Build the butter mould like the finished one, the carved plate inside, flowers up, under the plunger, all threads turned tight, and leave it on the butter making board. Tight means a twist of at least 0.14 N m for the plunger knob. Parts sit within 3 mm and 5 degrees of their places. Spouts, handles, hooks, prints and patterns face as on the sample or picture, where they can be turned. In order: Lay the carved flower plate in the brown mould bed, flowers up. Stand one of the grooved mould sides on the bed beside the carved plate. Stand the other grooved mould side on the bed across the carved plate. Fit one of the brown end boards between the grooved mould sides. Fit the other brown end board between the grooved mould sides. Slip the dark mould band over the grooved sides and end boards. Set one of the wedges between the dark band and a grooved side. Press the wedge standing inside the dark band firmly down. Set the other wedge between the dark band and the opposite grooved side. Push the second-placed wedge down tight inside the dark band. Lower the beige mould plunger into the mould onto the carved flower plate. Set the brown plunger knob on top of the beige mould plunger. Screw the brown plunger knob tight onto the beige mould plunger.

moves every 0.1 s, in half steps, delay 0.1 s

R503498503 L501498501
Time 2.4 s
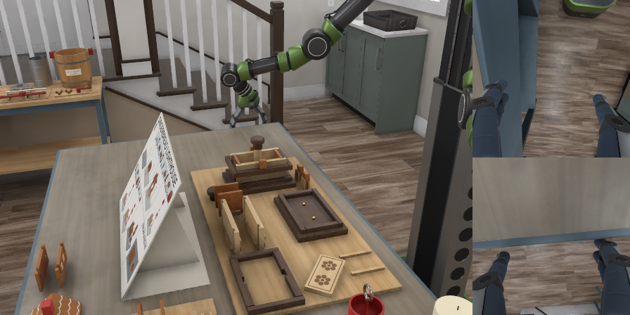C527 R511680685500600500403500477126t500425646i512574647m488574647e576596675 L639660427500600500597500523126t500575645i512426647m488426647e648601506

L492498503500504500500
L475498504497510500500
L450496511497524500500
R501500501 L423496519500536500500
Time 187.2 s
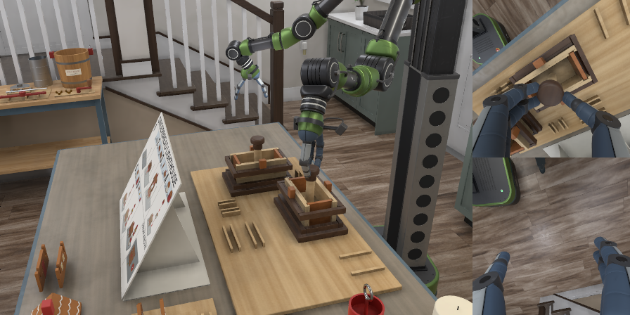C527 R517680784500600500400500498126t500425646i512574647m488574647e578596760 L545636504502600503455504411032t500524645i512474647m488477646e604599584

Lt500498500i500505499m500501500
hold
L503498503500498500500i500503499m500501500
L503498503502484499500t500499500i500501500m500501500
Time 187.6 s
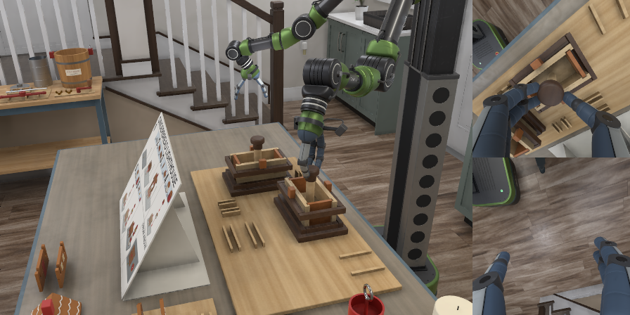C527 R517680784500600500400500498126t500425646i512574647m488574647e578596760 L545636504502600503452503413033t500526645i512474647m488477646e605599584

L503500500502464499500t500501500i500499500m500499500
L503500500503430500500t500502500i500498500m500498500
L504500502502396499500t500503500i500496500m500496500
L504496499500374500500
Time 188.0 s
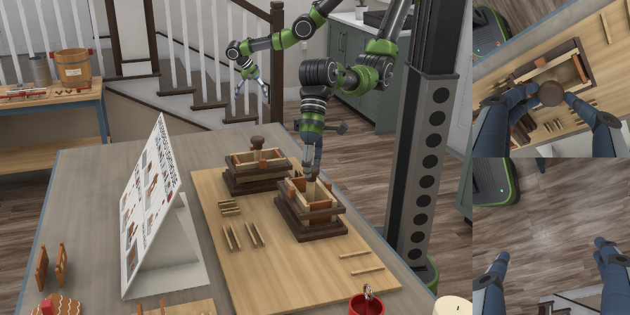C527 R517680783500600500400500498126t500425646i512574647m488574647e578596760 L545636504501600505473505404036t500528645i512473647m488475646e604599584

L504496499499362498500t500502500i500498500
L504496499497358500500
L506496501496356498500
L506496501497356497500
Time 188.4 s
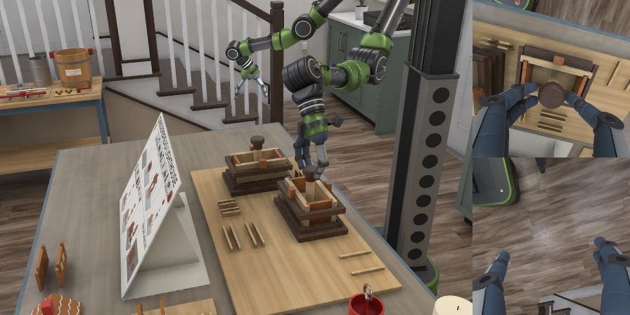C527 R517680783500600500400500498126t500425646i512574647m488574647e578596760 L545636504497600505545506411041t500530645i512470647m488473646e597593581

L507496502499356498500m500499500
L507496502499356498500
L508494504500364497500
L508494504499400496500
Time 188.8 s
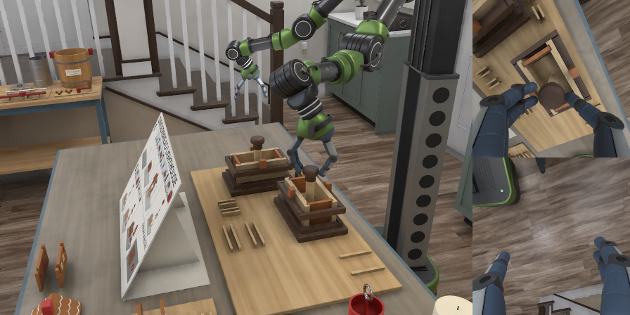C527 R517680783500600500400500498126t500425646i512574647m488574647e578596760 L545636504495600502595506470042t500530645i512470647m488472646e590581574

L508494504500442497500
Lm500499500
hold
hold
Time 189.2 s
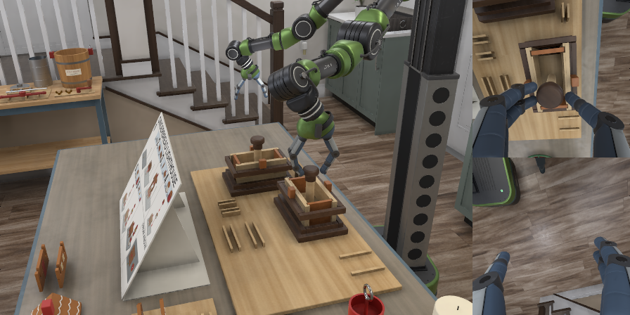C527 R517680783500600500400500498126t500425646i512574647m488574647e578596760 L546636504496600500600504503042t500530645i512470647m488471646e588571568

hold
L503496503t500496500i500505500m500503500
L503496503497510500500t500495500m500504500
L501498502497544500500t500495500i500505500
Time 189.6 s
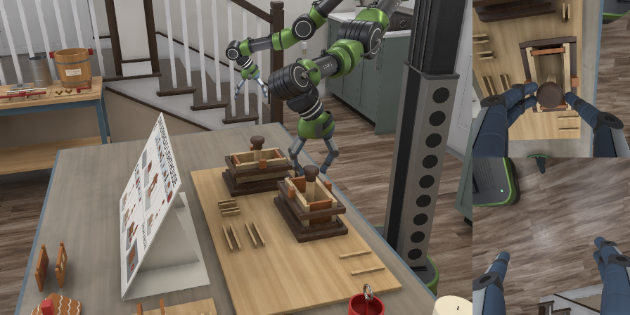C527 R517680783500600500400500498126t500425646i512574647m488574647e578596760 L546636504496600500600504503039t500528645i512473647m488472646e588570568

L501500502498584501500t500496500i500505500m500504501
L501502502500616500500t500499500i500501500m500499501
L501502502499632498500t500490497i500508498m500506499
L501502502499638498500t500480493i500515495m500513496
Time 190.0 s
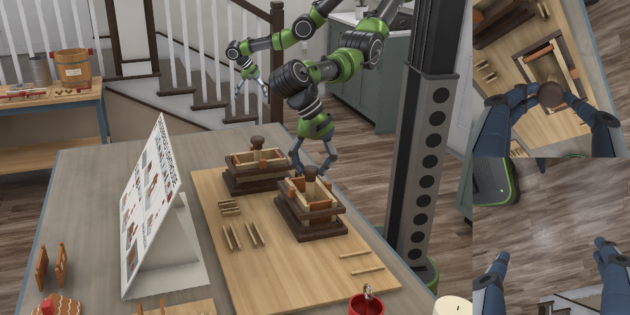C527 R517680783500600500400500498126t500425646i512574647m488574647e578596760 L545636504495600502592505461035t500526646i512474647m488474647e590579573

L500500503499638498500t500478491i500517494m500516494
L500500503497640500500t500481493i500516495m500514495
L500500503497640500500
L500500503496640501500m500514496
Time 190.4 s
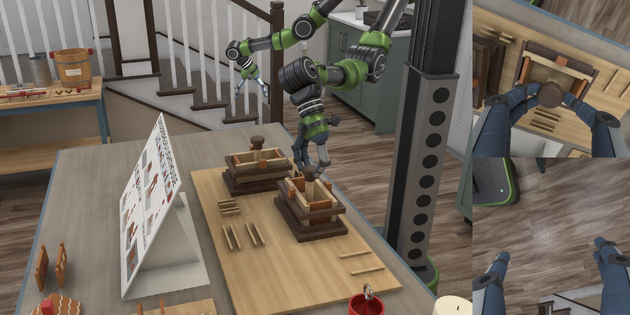C527 R517680783500600500400500498126t500425646i512574647m488574647e578596760 L545636504498600505540505408031t500524645i512475646m488476646e596591580

L500500503496634501500
L500500503496608501500
L501498502497576503500
L501500502498554501500
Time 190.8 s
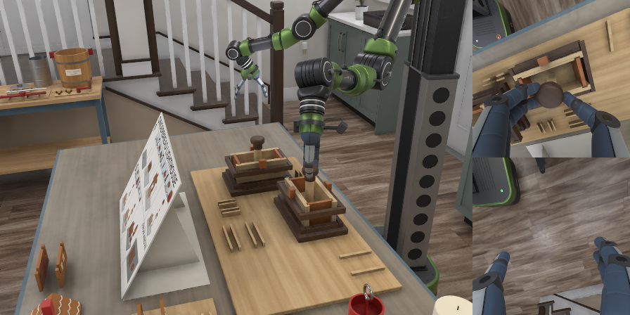C527 R517680784500600500400500498126t500425646i512574647m488574647e578596760 L545636504502600504473504404031t500524645i512475646m488476646e602598584

L501498502498540501500
L501498502498526501500
hold
hold
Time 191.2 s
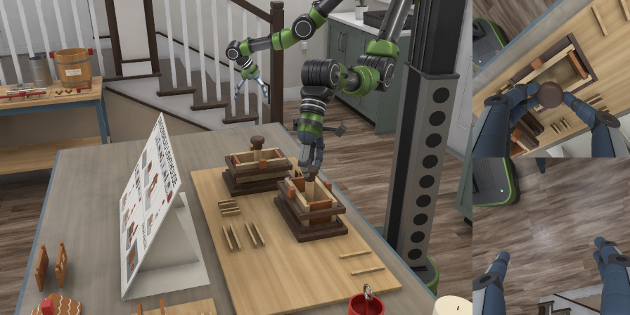C527 R517680783500600500400500498126t500425646i512574647m488574647e578596760 L545636504502600503453504412031t500524645i512475646m488476646e604599584

hold
L503500500500502500500
hold
hold
hold
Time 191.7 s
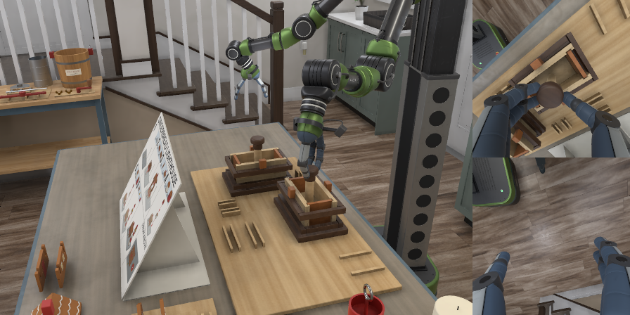C527 R517680784500600500400500498126t500425646i512574647m488574647e578596760 L545636504502600503452504412031t500524645i512475646m488476646e605599584

L503496500501484502500t500486496i500512497m500511497
L502494499501464502500t500495499i500504499m500504499
L503494500501428502500t500501500i500499500m500499500
L504494499500396500500t500502500i500498500m500498500
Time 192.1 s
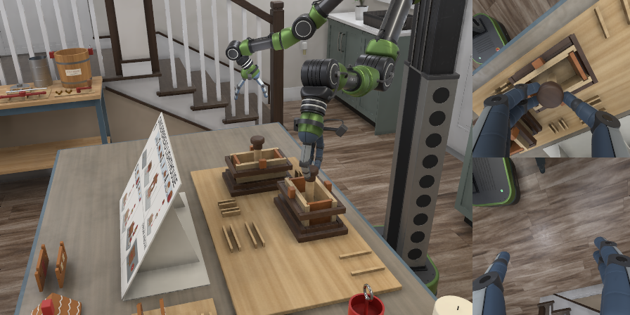C527 R517680783500600500400500498126t500425646i512574647m488574647e578596760 L545636504502600504462505408033t500525645i512475647m488475646e604599583

L504494499498374501500t500503500i500497500m500497500
L504496499497362500500i500497500
L504496499497358500500
L506496501499356498500t500501500m500499500
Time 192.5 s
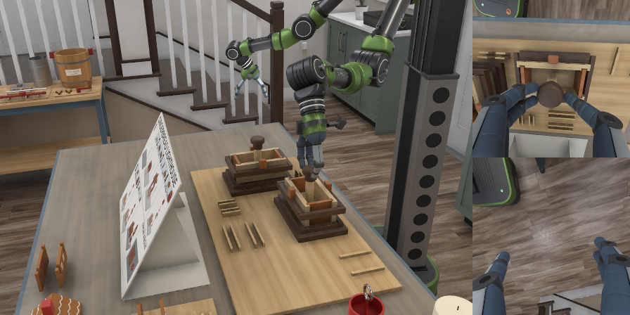C527 R517680783500600500400500498126t500425646i512574647m488574647e578596760 L545636504498600505527506404039t500528645i512472647m488472646e599595582

L506496501499356498500t500502500m500499500
L506496501499356498500m500499500
L507496502499356498500
L508494504500362497500
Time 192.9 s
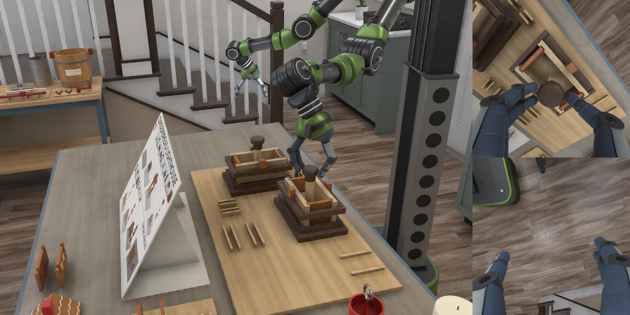C527 R517680783500600500400500498126t500425646i512574647m488574647e578596760 L545636504495600503587506452041t500530645i512471647m488471646e592584576

L508494504500400497500
L508494504500442497500
hold
hold
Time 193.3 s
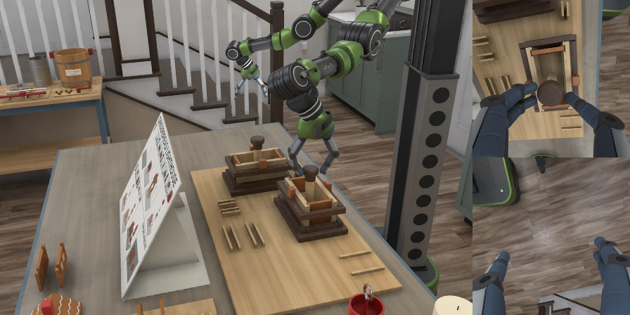C527 R517680783500600500400500498126t500425646i512574647m488574647e578596760 L546636504496600500600504502042t500530645i512471647m488471646e588572569

hold
hold
Lt500497500i500504500m500504500
L504498505500506500500t500496500i500505500
L504498505500518500500t500496500i500505500m500505500
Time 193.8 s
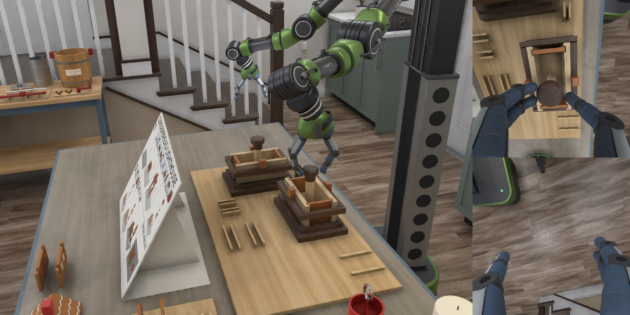C527 R517680783500600500400500498126t500425646i512574647m488574647e578596760 L546636504496600500600504504041t500529645i512471647m488472646e588570568

L504500505499532498500t500496500i500501500m500504500
L503500503499544498500t500496499i500504499
L503502503500548500500t500487496i500512496m500509497
L503502503500550500500t500481493i500518494m500515495
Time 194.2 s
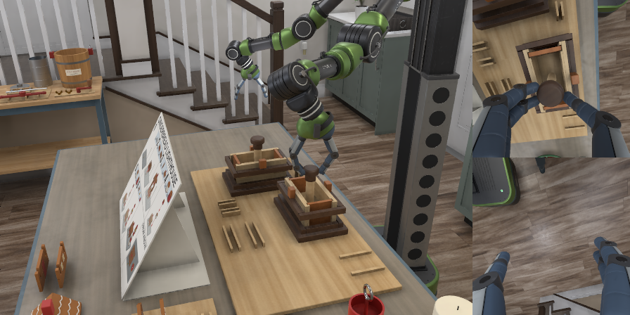C527 R517680783500600500400500498126t500425646i512574647m488574647e578596760 L546636504496600500599504490034t500526645i512473647m488476647e588574570

L503502503500550500500t500484494i500516495m500513496
L503500503500552500500t500484494i500516495
L503500503500552500500t500482494i500518495m500514496
L503500503498552501500t500480493i500519494m500516495
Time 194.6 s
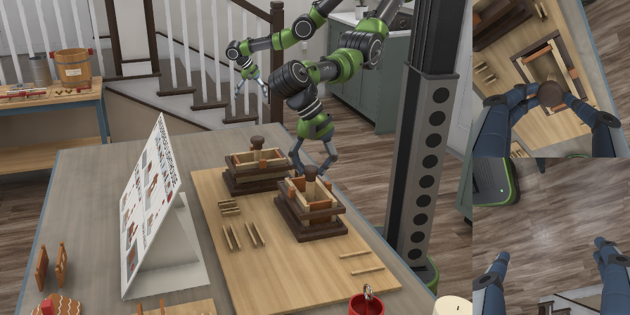C527 R517680783500600500400500498126t500425646i512574647m488574647e578596760 L546636504496600502593504464031t500524644i512475646m488477646e590580573

L503500503497550500500
L503500503499550498500
L503500503500550500500
L503500503500552500500
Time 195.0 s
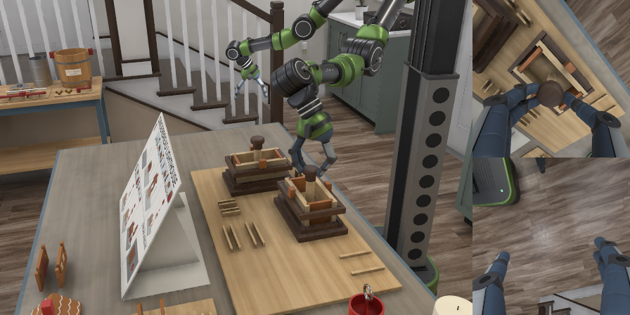C527 R517680783500600500400500498126t500425646i512574647m488574647e578596760 L545636504497600502579504439031t500524644i512475646m488477646e592585577

L503500503500552500500
L503500503500552500500
L501500502500550500500
L501500502498550501500
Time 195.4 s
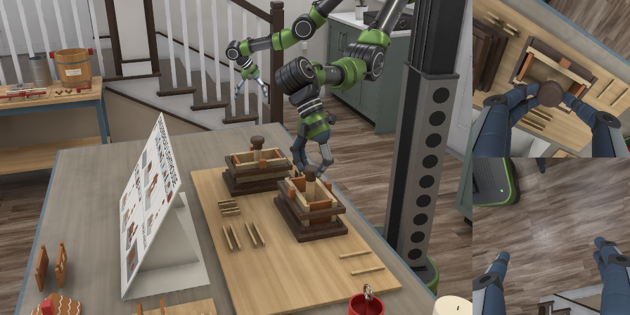C527 R517680783500600500400500498126t500425646i512574647m488574647e578596760 L545636504498600503559504419031t500524644i512475646m488477646e595590579

L501500502498550501500
L503500503498552501500
L501500502500552500500
L501500502500552500500
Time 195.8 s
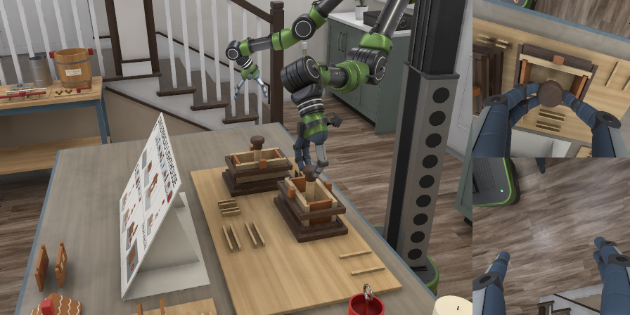C527 R517680784500600500400500498126t500425646i512574647m488574647e578596760 L545636504498600504535504406031t500524644i512475646m488477646e598594582

L501500502500550500500
L501500502498550501500
L503500503498550501500
L504500502500550500500
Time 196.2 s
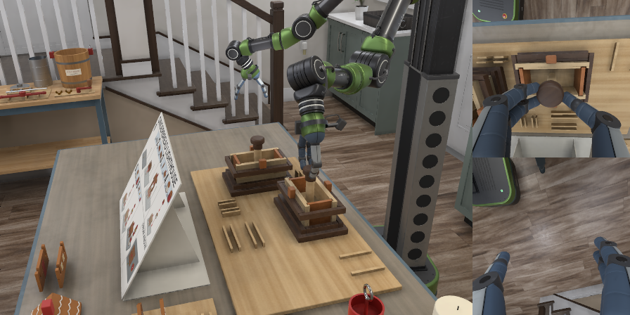C527 R517680784500600500400500498126t500425646i512574647m488574647e578596760 L545636504500600504507504400031t500524644i512475646m488477646e600596583

L503500500500550500500
L503500500500552500500
L501500502498552501500t500481493m500515495
L501500502498552501500
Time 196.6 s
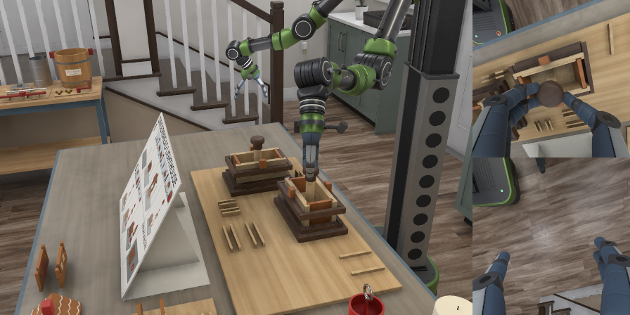C527 R517680784500600500400500498126t500425646i512574647m488574647e578596760 L545636504501600504480504402031t500524644i512475646m488477646e603598584

L501500502500548500500
L503498500500534500500
hold
hold
